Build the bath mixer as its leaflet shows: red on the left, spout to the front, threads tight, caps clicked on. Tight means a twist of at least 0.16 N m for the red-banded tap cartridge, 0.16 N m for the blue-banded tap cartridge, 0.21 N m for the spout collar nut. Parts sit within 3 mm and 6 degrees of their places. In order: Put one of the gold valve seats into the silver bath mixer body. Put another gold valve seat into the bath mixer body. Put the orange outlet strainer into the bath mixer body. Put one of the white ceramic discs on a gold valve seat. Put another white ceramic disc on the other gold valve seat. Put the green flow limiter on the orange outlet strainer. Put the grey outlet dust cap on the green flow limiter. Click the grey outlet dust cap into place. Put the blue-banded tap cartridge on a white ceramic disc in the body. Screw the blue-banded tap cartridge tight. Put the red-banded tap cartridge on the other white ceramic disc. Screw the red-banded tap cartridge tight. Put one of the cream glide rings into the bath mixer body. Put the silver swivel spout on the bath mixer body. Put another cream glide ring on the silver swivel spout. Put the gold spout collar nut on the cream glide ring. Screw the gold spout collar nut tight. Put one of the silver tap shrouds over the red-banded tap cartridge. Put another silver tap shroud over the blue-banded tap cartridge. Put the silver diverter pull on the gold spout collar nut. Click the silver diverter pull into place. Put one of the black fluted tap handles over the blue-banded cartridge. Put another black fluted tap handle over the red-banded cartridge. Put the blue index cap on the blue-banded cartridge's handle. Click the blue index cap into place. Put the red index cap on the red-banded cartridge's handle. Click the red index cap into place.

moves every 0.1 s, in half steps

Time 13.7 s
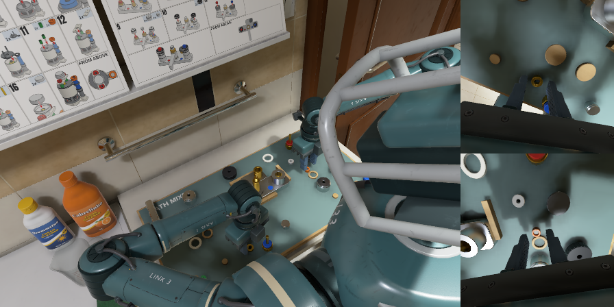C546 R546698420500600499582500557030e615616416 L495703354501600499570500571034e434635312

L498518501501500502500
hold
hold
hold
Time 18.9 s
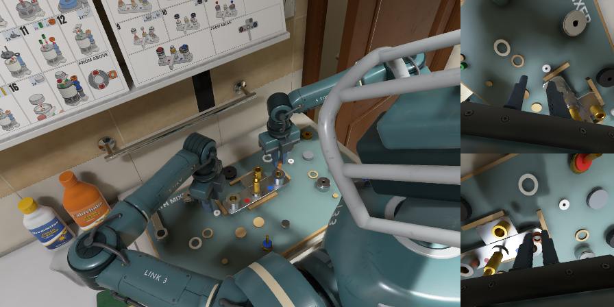C546 R519690417501600500593499536014e590613415 L471686377500600499534501594034e433627313

R418496490500518500500 L500502500
R439502494500512500500
R467504497501506502500
R490502499501502502500
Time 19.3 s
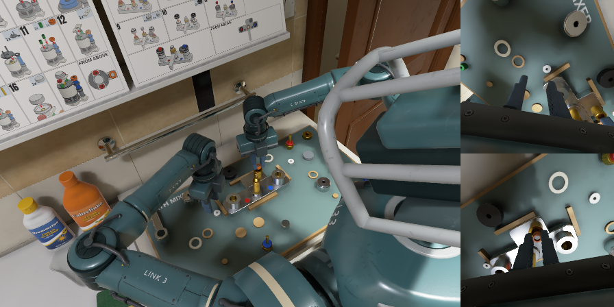C546 R506690415501600500597499526014e577615412 L471686377500600499534501594034e433627313

hold
hold
hold
R501502502
R501506502498500501500
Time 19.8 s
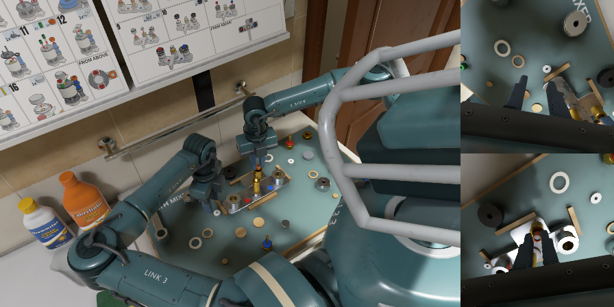C546 R506690416501600500597499526014e577615412 L471686377500600499534501594034e433627313

R500510500498502501500
R500510500500510500500
R500508500500520500500
R500506500500526500500
